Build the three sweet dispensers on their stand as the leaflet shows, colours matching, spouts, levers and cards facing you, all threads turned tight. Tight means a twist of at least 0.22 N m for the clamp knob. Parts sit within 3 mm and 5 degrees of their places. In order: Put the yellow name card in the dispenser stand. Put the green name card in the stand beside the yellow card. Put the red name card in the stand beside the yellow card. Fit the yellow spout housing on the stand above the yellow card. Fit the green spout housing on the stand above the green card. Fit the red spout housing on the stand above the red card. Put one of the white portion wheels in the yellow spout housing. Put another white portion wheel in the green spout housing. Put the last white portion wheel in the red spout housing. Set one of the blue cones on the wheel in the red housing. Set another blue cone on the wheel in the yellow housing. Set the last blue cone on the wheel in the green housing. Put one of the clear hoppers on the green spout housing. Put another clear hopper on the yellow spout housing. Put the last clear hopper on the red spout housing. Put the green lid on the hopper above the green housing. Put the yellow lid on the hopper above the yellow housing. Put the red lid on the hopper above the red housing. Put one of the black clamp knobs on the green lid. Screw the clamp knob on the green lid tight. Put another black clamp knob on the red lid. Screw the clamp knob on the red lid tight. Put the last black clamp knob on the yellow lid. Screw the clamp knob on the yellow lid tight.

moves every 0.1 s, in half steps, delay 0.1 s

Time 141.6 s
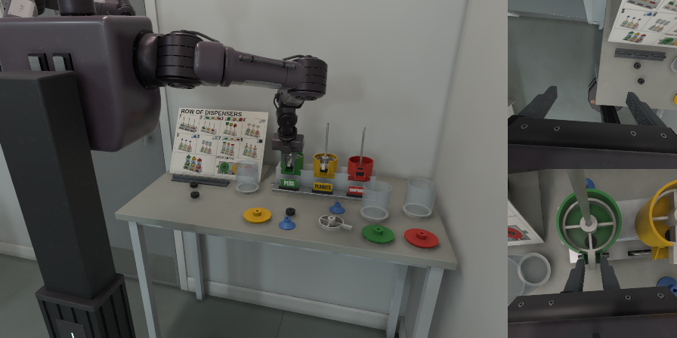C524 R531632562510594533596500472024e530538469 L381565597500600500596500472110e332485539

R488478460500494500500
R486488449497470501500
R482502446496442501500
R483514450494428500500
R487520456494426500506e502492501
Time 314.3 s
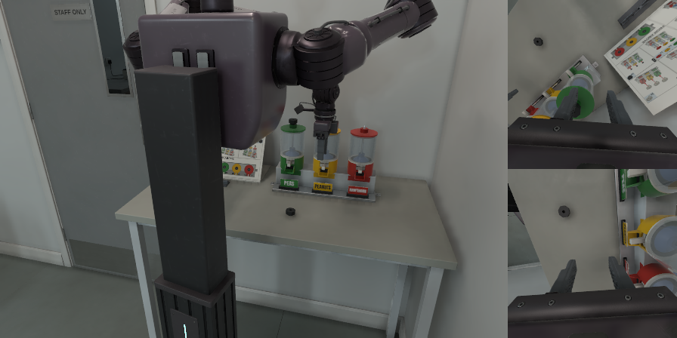C524 R553615528500600500533500594051e591503478 L515582576499600500447500585044e447493554

R439576473e485564539 L470490502500418500500e480496502
R441578474e492586531 L472488503500418500500e480498502
R443578475e485582531 L471488505500418500500e481496500
R447570476 L473490506500424500500e482500502
R465542484 L482492502500454500500e492504504
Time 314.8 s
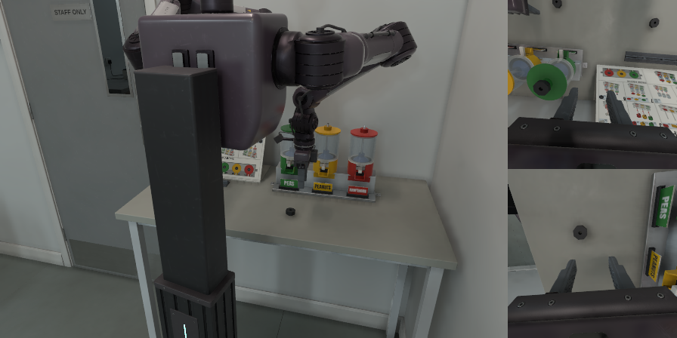C524 R537637522500600500528500596051e587521488 L507579578500600499402500522044e438490555

Le503506503
L499500497502498501500
hold
L501498496
hold
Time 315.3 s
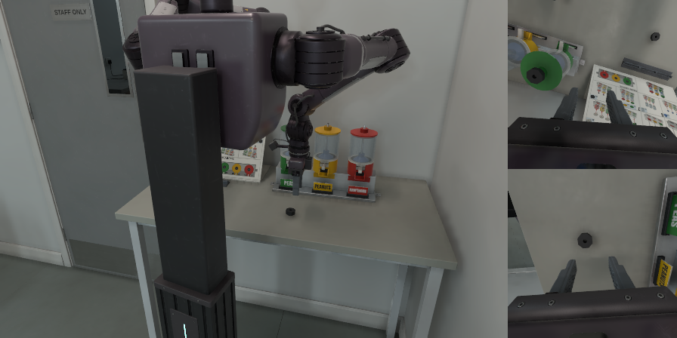C524 R534640521500600500528500596051e584525491 L505578579500600500400500509044e436491555

hold
R498498499
R497498501
L501500498
R499500497
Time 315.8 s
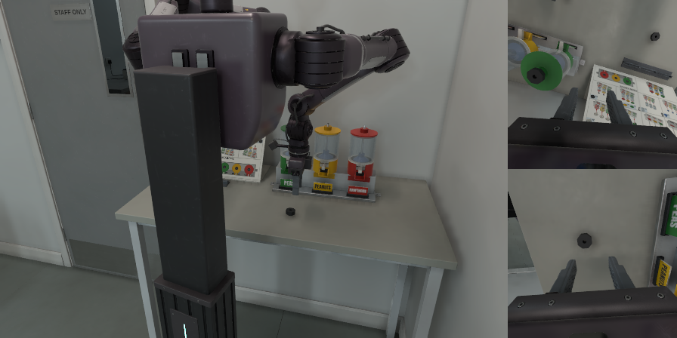C524 R534640521500600500528500596051e584525491 L505578579500600500400500509044e436491555

L499498497
hold
R489512494 L492496499500482500500e506492496
R475536487 L482492504500448500500e495492496
R471546486 L474488508500424500500e487498500
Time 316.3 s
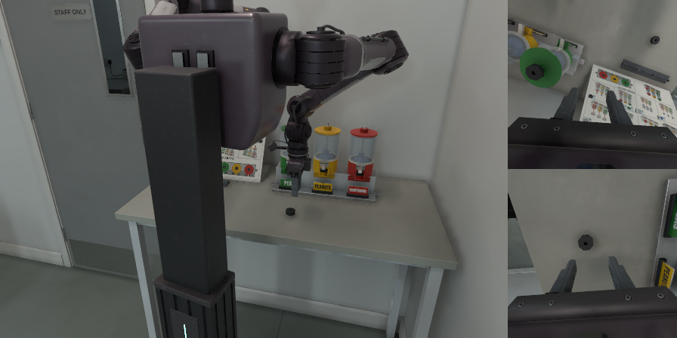C524 R532643520500600500528500596051e583526491 L505578579500600500400500498044e436490555

R476538490 L471488511500418500500e485496499
R487522496 L470488513500418500500e485498499
R495508496 L473488512500418500500e488494498
L477488511500418500500e490496499
L477486511500418500500e492496497
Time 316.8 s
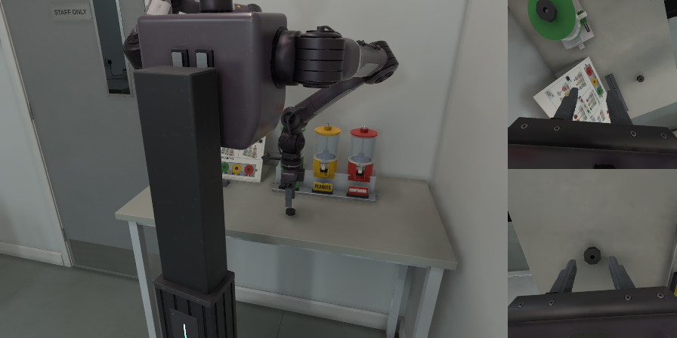C524 R528650519500600500528500596051e579532494 L497575583500600500431500427044e431488554

L477488513500418500500e493494496
L476488515500420500500
L476488515500418500500e494500500
L476488515500418500500e499496497
L478486516501418503500e497502501
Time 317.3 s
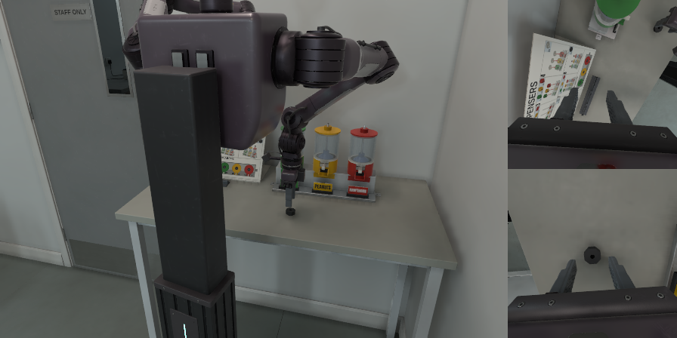C524 R528650519500600500528500596051e580532494 L491572588500600500504499400044e426487553

L478486516501418503500e501496498
L480488516500418500500e501496498
L479488518500420500500e501498498
L476486521500426500500e503494497
L473484525500434500500e503498499
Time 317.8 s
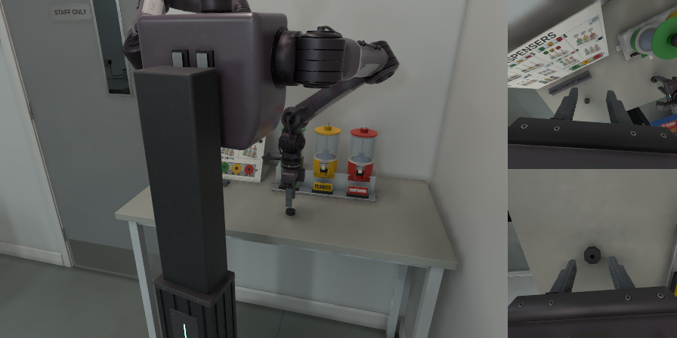C524 R528650519500600500528500596051e580532494 L485569594500600500573500432044e423486553

L473484525500452500500
L475484523500478500500
L484488518
hold
hold
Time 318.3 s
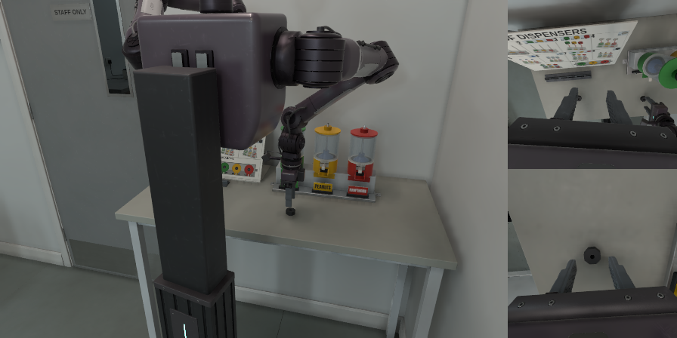C524 R528650519500600500528500596051e580532494 L479565601500600499590499456044e422485552

hold
hold
hold
L502498494
R501500496
hold
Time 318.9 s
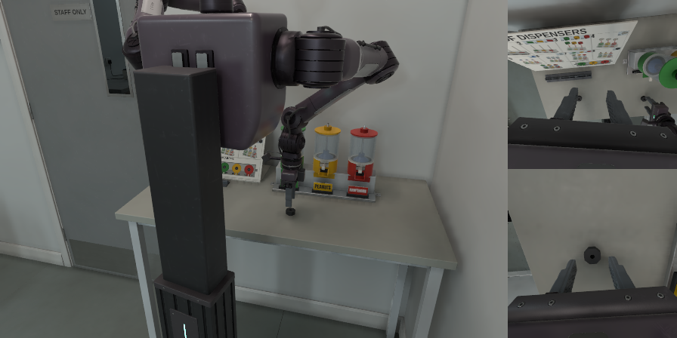C524 R528650519500600500528500596051e580532494 L479565601500600500589500455044e422485552

hold
hold
R501518498e502524494
R501536498e501544490
R501540496e496540494
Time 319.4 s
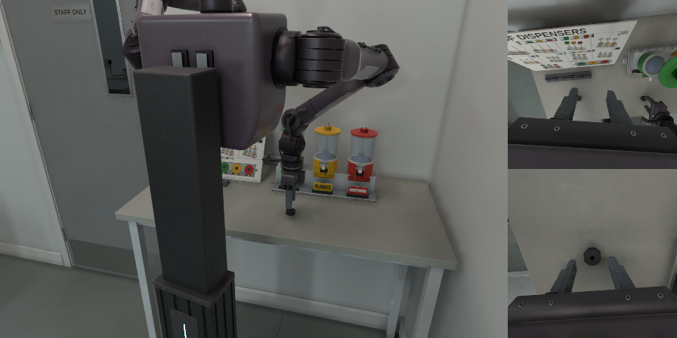C524 R528653518500600500528500596051e580535494 L479565600500600500589500455044e422485552

R501534498
R501528498
R499520497
R499510497
hold
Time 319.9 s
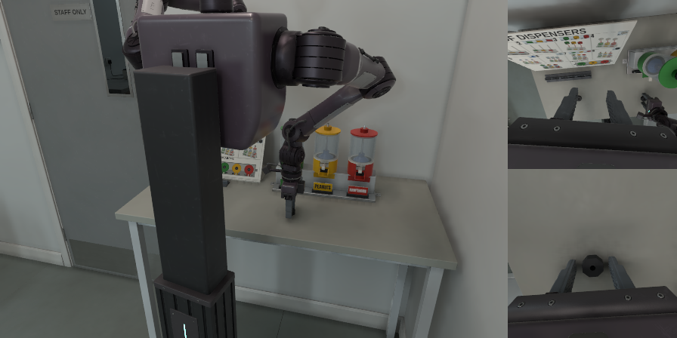C524 R528661518500600500528500596051e578542493 L479565600500600500589500455044e422485552

hold
R501498496500500500460
R501498496500500500460
R501500498502500501460
R501500498502500501460
R501498496500500500469
hold
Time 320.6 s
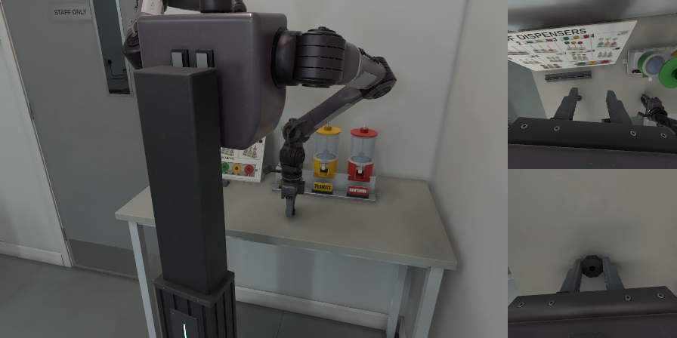C524 R528661518500600501528499596031e579542493 L479565600500600500589500455044e422485552

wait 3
R499500497
hold
hold
R503480499
R508458503500494500500
R521436511500476500500
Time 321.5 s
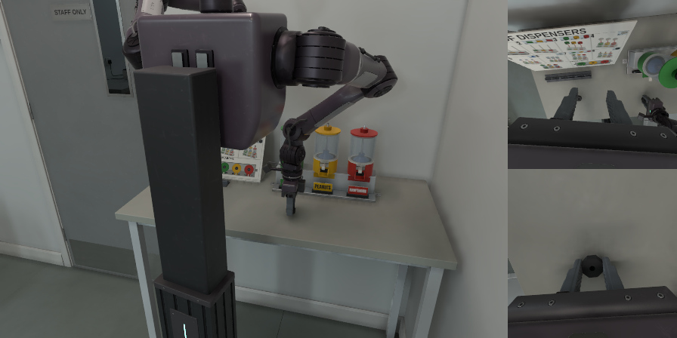C524 R529658519500600501527500596031e579541492 L479565600500600499589500455044e422485552

R536424518500454500500e528442486
R542424520500436500500e530442480
R544430521500424500500
R545432524500418500500e518442483
R545432524500416500500e518454479
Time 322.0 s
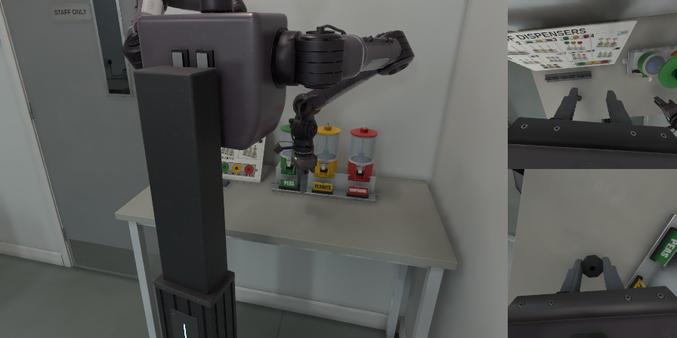C524 R539639524499600501473499596031e586526489 L479565600500600500589500455044e422485552

R543434523500416500500
R545434524500418500500
R546434526500418500500
R549438525500418500500
R551440525500418500500
